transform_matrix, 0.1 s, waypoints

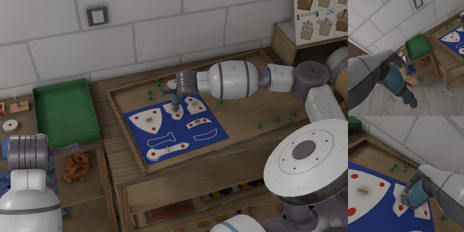R 876 -9 42, 0 0 -100, 96 -27 0, 7, tips 21 38 153, 24 76 155, 9 54 84. L 561 562 310, 0 0 -100, -100 0 0, 119, tips 21 14 152, 30 -130 154, 6 -130 154. Base. Camera -179 544 1221, 61 -32 -72, -45 -89 1
right matrix: 0.266 0.964 0.003 0.876 0.964 -0.266 -0.004 -0.009 -0.003 0.004 -1.000 0.042; gripper: 0.007; thumb: 0.021 0.038 0.153; index: 0.024 0.076 0.155; middle: 0.009 0.054 0.084
left matrix: 0.000 -1.000 -0.001 0.561 -1.000 0.000 0.000 0.562 0.000 0.001 -1.000 0.310; gripper: 0.119; thumb: 0.021 0.014 0.152; index: 0.030 -0.130 0.154; middle: 0.006 -0.130 0.154
base: 0.000 0.000 0.000

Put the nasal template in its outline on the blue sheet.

right matrix: 0.113 0.994 0.004 0.898 0.994 -0.113 -0.004 -0.029 -0.004 0.004 -1.000 0.077; gripper: 0.010; thumb: 0.021 0.037 0.153; index: 0.023 0.079 0.155; middle: 0.009 0.055 0.088
left matrix: 0.001 -1.000 -0.001 0.561 -1.000 -0.001 0.000 0.563 0.000 0.001 -1.000 0.310
